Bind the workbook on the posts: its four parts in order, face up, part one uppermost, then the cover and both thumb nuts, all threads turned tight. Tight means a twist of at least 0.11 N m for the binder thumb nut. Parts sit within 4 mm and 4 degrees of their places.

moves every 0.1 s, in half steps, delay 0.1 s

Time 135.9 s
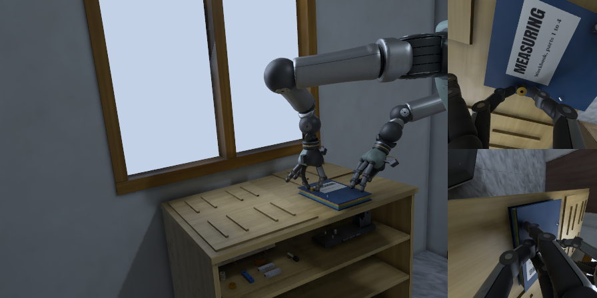C513 R615615552441576472432435467000t500526635i523510655m500534656r477510655e730538568 L573611558500600500563500422021t500520645i523398629m500481647r477397629e541507500

Ri500490498r500500499
R503516497r500494499
Rt500505496r500493499 Lt500494500i500499499m500507499r500499499
R503518497t500505495 Lm500511496
Rr500493499 Lm500511496
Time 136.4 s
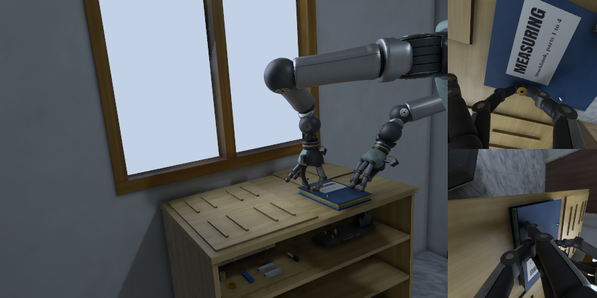C513 R616615552441576471432435467000t500526636i523510656m500534656r477511654e730538568 L573611558500600500563500422020t500520645i523397629m500482647r477397629e541507500

Rr500499500 Lm500511496
Ri500490497r500498500 Lt500495500m500511496
Rr500496499 Lt500493499
Lt500491498
Ri500489497m500488499r500495499 Lt500490497
Lt500489495
Ri500488497r500494499
Rt500506496m500488498r500493499
hold
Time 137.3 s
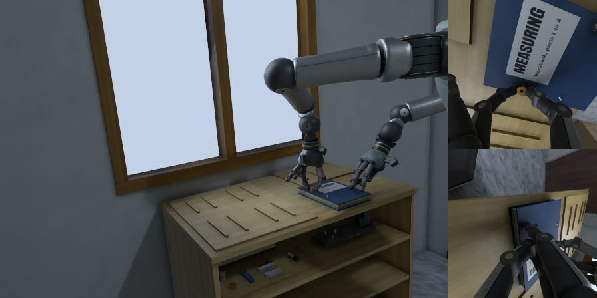C513 R616615552441576472432434467000t500526636i523510656m500534656r477511655e730538568 L573611557500600500563500422012t500515645i523397628m500484646r477396628e541507500

Ri500488496m500488499r500490498
Rr500491498 L500498500500518500500
Rt500505495r500491498 L500498500500562500500e500496506
Rt500504495m500487500 L500500500500602500500
R505518497r500492498 L500498500500618500500
Ri500489497r500494498 L498498499500618500500
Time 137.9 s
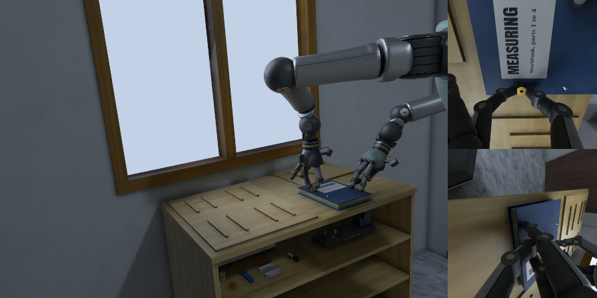C513 R615615552441575472432434467000t500527635i523509655m500535655r477509656e730538568 L573612558500600500525500403012t500514645i523397628m500484646r477396628e541506501

Rr500492498 L498500499500620500500
Rm500488499r500494498 L500498500500620500500e500494508
Rt500506495r500493498 L500498500500618500500
L499498502500618500500
L500498500498620499500
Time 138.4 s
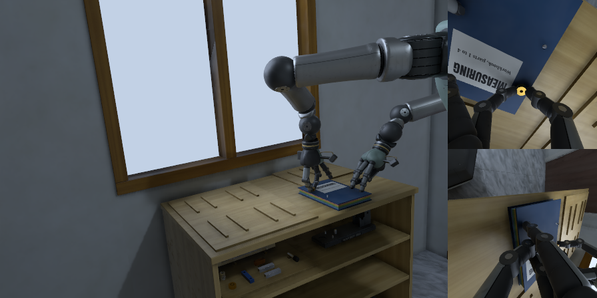C513 R615615552441576472432434467000t500526636i523509655m500534656r477509655e730538568 L572612558500600501425500434012t500514645i523397628m500484646r477396628e541506501

L502498501498620499500
Rt500506496 L502500501500620500500
L500498500500620500500
L501498498500618500500e500496506
L502500499500618500500
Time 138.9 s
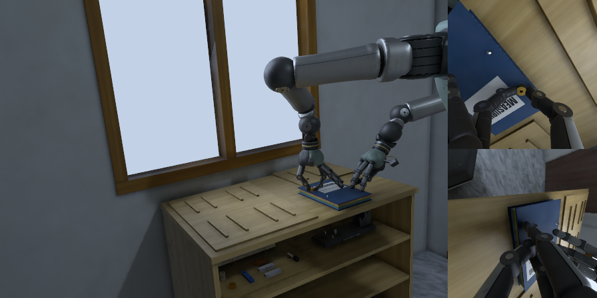C513 R615615552441576472432434467000t500526636i523509655m500534656r477509655e730538568 L572611558500600501408500539012t500514645i523397628m500484646r477396628e541506501

Rt500505495 L502498501500618500500
L502498499500620500500
Rt500505494 L502498499500620500500e500494508
Rt500505495 L501498498500620500500
Ri500490497r500494498 L501498498500620500500
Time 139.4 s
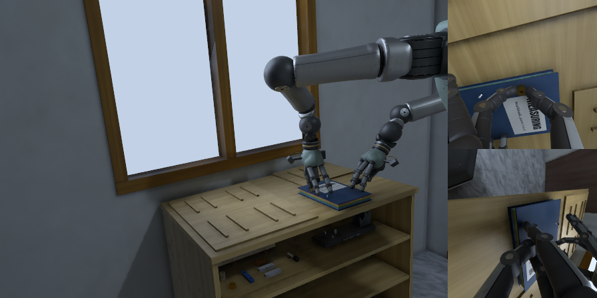C513 R615615552441576472432434467000t500526636i523509655m500534656r477509655e730538568 L573612558500600501494499600012t500514645i523397628m500484646r477396628e541505502

L501498498500620500500
L501498498500620500500
L501498498500620500500
Rr500493498 L499498498500620500500
L499498498500602500500e499496504
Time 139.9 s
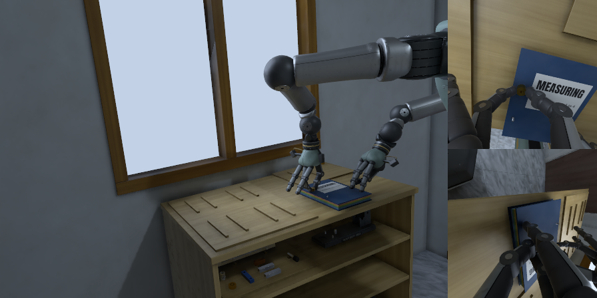C513 R615615552441576472432434467000t500526635i523509655m500534656r477509655e730538568 L573612558500600501588500548011t500514645i523397628m500484646r477396628e541505502

Rm500488499 L499498498500564500500
R505518497t500506496r500492498 L500498500500530500500
Ri500490498 L500498500500518500500
L498498499500516500500
Rr500493498 L498498499500516500500
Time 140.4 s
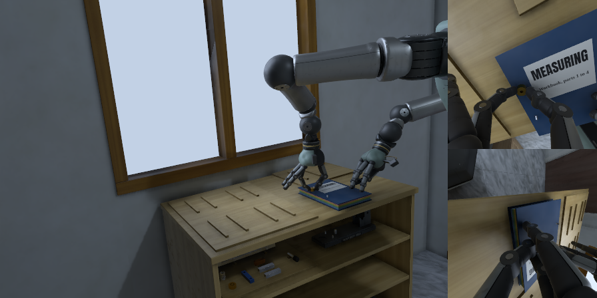C513 R615615552441576472432434467000t500526636i523509655m500534656r477509655e730538568 L573612558500600500600500494011t500514645i523397628m500485646r477396628e541505502

Rt500505495i500489497 L500498500500516500500
Ri500487496 L500498500500516500500
Rm500488500 L498498499500516500500
Rt500505495 L498498499500516500500
Ri500489497m500488499r500493499 L500498500502516501500
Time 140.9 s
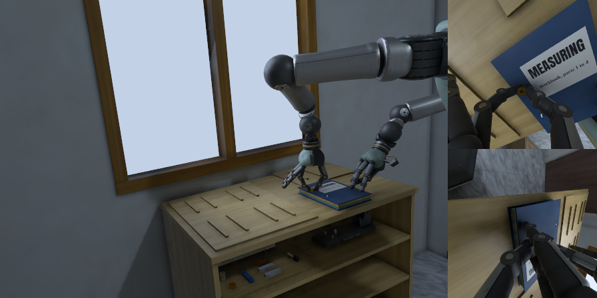C513 R615615552441575472432434467000t500527636i523508656m500534656r477509655e730538568 L573612558500600500598500478011t500514645i523397628m500485646r477396628e541505502

Ri500492498 L500498500502516501500
L500500500500516500500e500492508
Ri500492498m500488499r500492498e490502497 L502500501500516500500e505474520
Rr500490497e490504497 L498498499500514500500e504464522
L498496499500508500500
